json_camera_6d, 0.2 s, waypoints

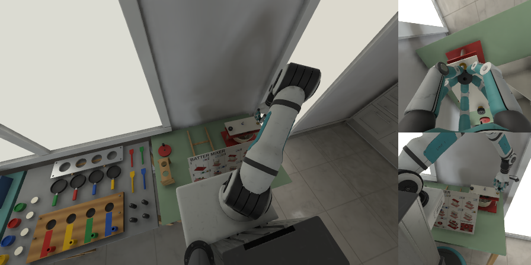R 430 -94 1006, 0 55 83, -85 43 -29, 25, tips 0 -19 146, 20 -6 146, 13 17 147, -12 17 147, -20 -6 146. Base. Camera 1795, 0 -56 -83
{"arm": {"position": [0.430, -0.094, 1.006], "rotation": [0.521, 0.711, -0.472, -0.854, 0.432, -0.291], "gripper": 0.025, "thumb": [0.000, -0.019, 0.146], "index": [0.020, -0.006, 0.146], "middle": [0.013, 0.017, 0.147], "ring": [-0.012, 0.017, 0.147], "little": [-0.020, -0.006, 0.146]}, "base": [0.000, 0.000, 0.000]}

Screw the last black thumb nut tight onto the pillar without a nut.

{"arm": {"position": [0.429, -0.094, 1.012], "rotation": [0.524, 0.710, -0.471, -0.852, 0.434, -0.293], "gripper": 0.010, "thumb": [0.000, -0.009, 0.141], "index": [0.004, -0.003, 0.138], "middle": [0.003, 0.005, 0.139], "ring": [-0.002, 0.004, 0.138], "little": [-0.006, -0.001, 0.139]}, "base": [0.000, 0.000, 0.000]}
